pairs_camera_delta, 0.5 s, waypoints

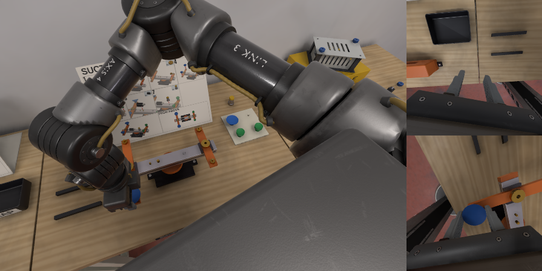R -194 163 527, -1 56 83, -23 -81 54, 48. L -535 182 434, 0 56 83, 100 -3 2, 43. Base. Head -30 56. Camera 1518, 0 -56 -83

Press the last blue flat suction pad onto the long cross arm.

R: position x=+1 y=-1 z=-1 rotation rx=-0.1 ry=+0.0 rz=+0.0 grip=+18 | L: position x=+0 y=+0 z=+0 | base forward=+0 left=+0 turn_left=+0.0 | head pan=+0.1 tilt=+0.0
